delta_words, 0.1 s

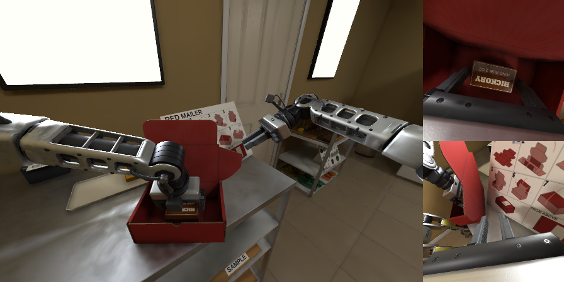R 120 212 426, -81 58 -4, -4 1 100, 25. L -86 350 292, -1 95 31, 100 1 1, 105. Base. Camera 1258, 0 43 90, 100 0 0

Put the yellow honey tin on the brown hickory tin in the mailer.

R right 0 L left 7 up 56 near 3 tipaway 1 cw 1 B500500500
